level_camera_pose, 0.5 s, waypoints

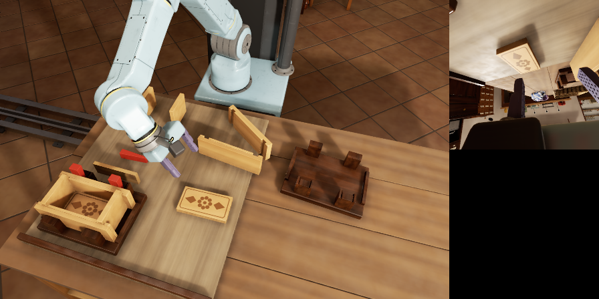R -111 582 404, 47 85 -23, 44 0 90, 72. Camera 689, 0 78 62, 100 0 0
R472646351547585477544500590072

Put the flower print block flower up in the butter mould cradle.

R482655333544589487527501596072
